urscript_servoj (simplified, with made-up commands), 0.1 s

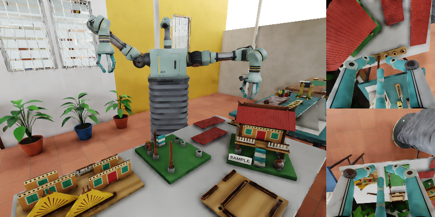R joints -13 130 22 113 -80 95 93, 375 -362 440, 0 0 -100, 0 100 0, 29, tips 0 -23 147, 20 11 147, -20 11 147. L joints 123 82 -123 107 -118 107 -142, 382 487 264, -1 -3 -100, -65 -76 3, 28, tips 0 22 146, 19 -11 146, -19 -11 147. Torso joints 434. Base. Camera 1331 -58 530, -94 1 -33, 2 100 -2
right: servoj([-0.2288, 2.2753, 0.3760, 1.9671, -1.4030, 1.6517, 1.6254])
right: rq_move(203)
right: set_thumb([0.000, -0.023, 0.147])
right: set_index([0.020, 0.011, 0.147])
right: set_middle([-0.020, 0.011, 0.147])
left: servoj([2.1504, 1.4300, -2.1509, 1.8590, -2.0638, 1.8633, -2.4729])
left: rq_move(205)
left: set_thumb([0.000, 0.022, 0.146])
left: set_index([0.019, -0.011, 0.146])
left: set_middle([-0.019, -0.011, 0.147])
set_torso([0.434])
set_base([0.000, 0.000, 0.0000])

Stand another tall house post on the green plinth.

right: servoj([-0.2299, 2.2760, 0.3762, 1.9667, -1.4032, 1.6513, 1.6256])
right: rq_move(202)
left: servoj([2.1936, 1.5125, -2.1271, 1.7457, -2.1723, 1.9924, -2.6956])
left: rq_move(206)
left: set_thumb([0.000, 0.021, 0.146])
left: set_index([0.018, -0.011, 0.146])
left: set_middle([-0.018, -0.011, 0.146])
set_base([0.000, 0.000, 0.0002])
